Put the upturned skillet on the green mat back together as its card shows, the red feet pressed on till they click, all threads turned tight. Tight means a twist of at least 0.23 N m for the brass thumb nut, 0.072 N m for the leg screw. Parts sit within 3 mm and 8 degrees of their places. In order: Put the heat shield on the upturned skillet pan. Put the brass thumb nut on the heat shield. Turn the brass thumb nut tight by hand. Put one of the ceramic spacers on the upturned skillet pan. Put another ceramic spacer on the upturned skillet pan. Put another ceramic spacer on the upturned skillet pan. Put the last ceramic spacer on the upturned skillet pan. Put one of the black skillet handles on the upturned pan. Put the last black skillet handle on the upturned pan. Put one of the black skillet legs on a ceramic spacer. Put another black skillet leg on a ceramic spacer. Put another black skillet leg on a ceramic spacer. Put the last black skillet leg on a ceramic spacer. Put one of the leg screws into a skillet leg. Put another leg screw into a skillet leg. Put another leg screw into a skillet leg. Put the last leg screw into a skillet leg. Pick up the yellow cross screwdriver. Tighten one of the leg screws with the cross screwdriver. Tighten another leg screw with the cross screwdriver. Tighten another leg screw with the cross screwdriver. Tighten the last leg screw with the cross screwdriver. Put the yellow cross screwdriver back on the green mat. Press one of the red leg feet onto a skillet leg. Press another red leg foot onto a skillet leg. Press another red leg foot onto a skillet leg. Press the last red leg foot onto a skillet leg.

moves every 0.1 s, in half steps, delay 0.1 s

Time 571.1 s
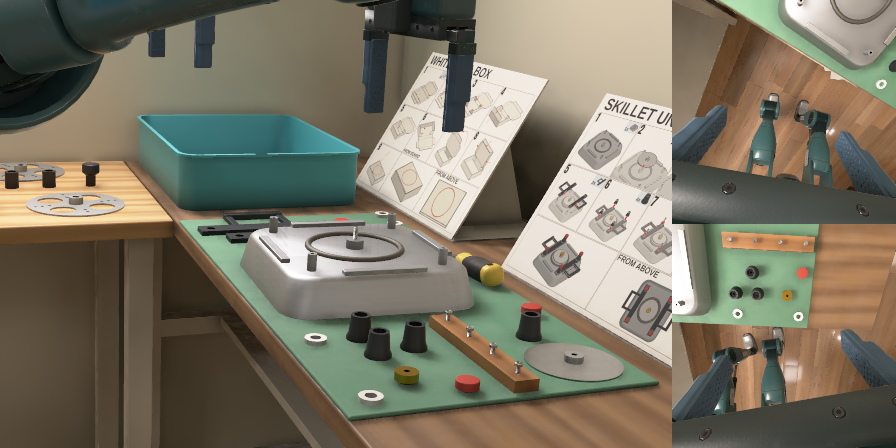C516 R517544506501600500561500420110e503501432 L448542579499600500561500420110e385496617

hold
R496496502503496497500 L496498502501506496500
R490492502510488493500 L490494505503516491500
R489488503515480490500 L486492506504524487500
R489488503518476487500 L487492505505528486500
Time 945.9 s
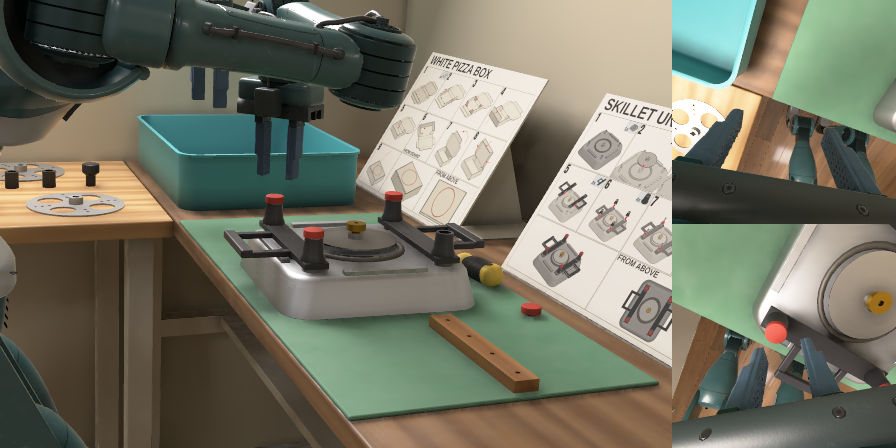C516 R480579600500600500589500455035e507533530 L447566661500600500549500413080e375514680

R596492458500528497500
R613508452500540497500
R617516451501548496500
R614520454501550496500
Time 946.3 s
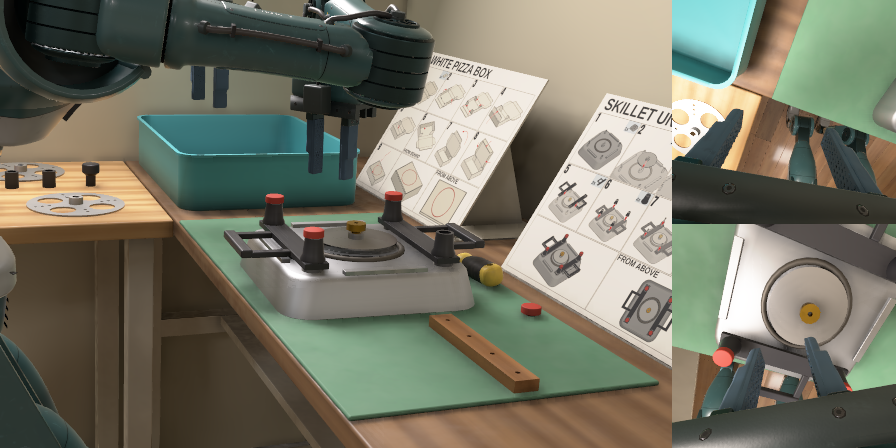C516 R501577591502600500576498435042e511531519 L447566660500600500549500413080e375514680

R614522454501550496500
R613524452501550496500
R614524451503552494500
R616522452503552494500
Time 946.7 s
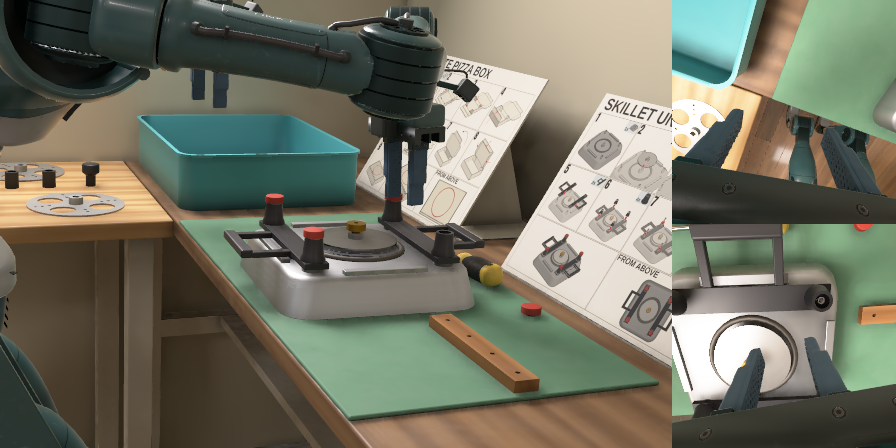C516 R526582581505600500546498411042e512532507 L447566660500600500549500413080e375514680

R613524452503550494500
R612530454504550493500
R607538455505548494500
R595550463504536496500
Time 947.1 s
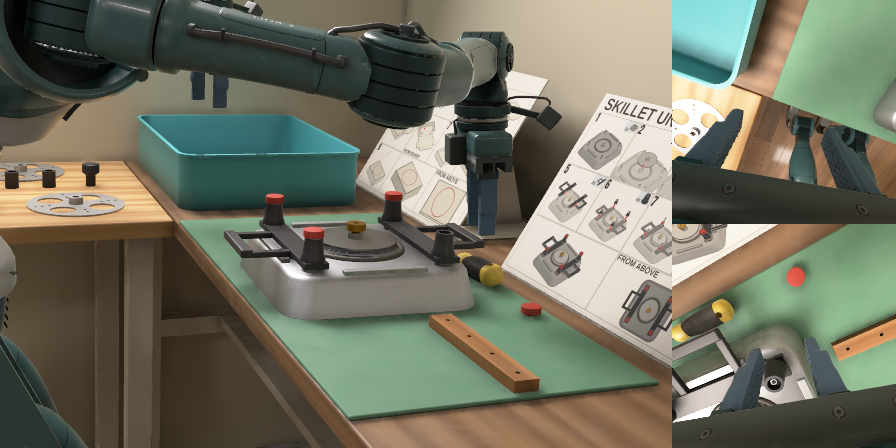C516 R550588570509600500510499400042e512533502 L447566660500600500549500413080e375514680

R577560470501522496500
R546556486500510497500
R518540495
R504522501
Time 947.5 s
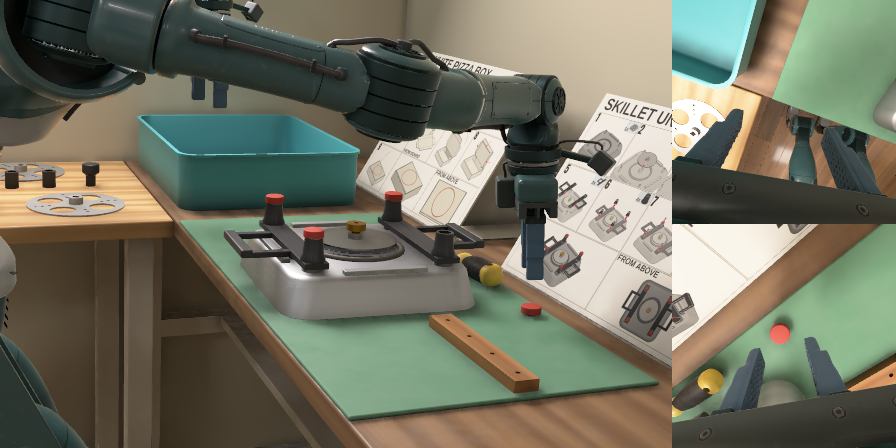C516 R564600565510600500494500400042e511537506 L447566660500600500549500413080e375514680

hold
hold
hold
R500516506
